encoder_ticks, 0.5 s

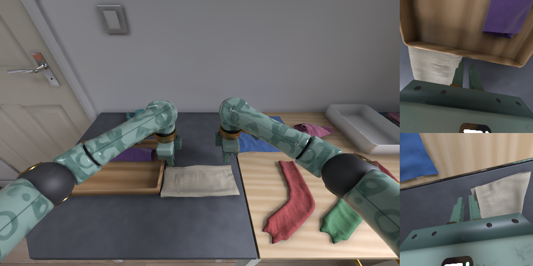R joints 76 17 -67 75 102 -120 2, 578 -97 31, 1 0 -100, -100 -1 -1, 13. L joints 73 18 -62 80 103 -125 5, 564 105 29, 0 0 -100, 100 -1 0, 13. Torso joints 241. Base. Head 0 42. Camera 193 0 501, 74 0 -67, 0 -100 0
2918,2238,1289,2906,3213,683,2068,13,2875,2255,1340,2956,3220,625,2108,13,241,0,0,2048,2047,2526

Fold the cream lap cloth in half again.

2972,2238,1287,2904,3283,636,2102,13,2933,2249,1334,2937,3288,586,2134,13,241,0,0,2048,2046,2526
